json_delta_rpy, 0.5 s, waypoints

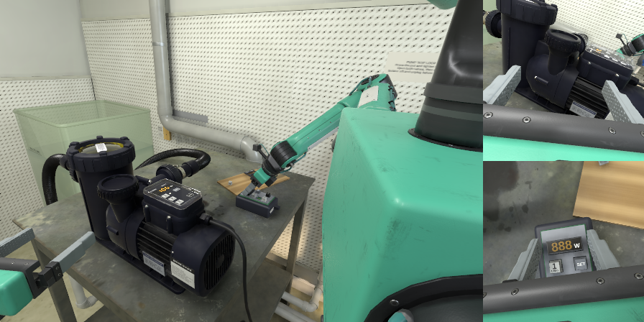R 380 -512 75, 55 -14 -82, -24 -97 1, 62. L 579 65 241, 14 -99 -7, -98 -15 10, 110. Base. Camera 197 288 534, 25 -89 -39, -96 -29 5

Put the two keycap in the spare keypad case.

{"right": {"position": {"x": 40.1, "y": -40.7, "z": 43.5}, "rotation": {"roll": 0.5, "pitch": 2.8, "yaw": 3.4}}, "left": {"position": {"x": -0.2, "y": 0.2, "z": 0.1}, "rotation": {"roll": -0.1, "pitch": -0.1, "yaw": 0.0}}, "base": {"forward": -0.1, "left": -0.1, "turn_left": 0.0}}
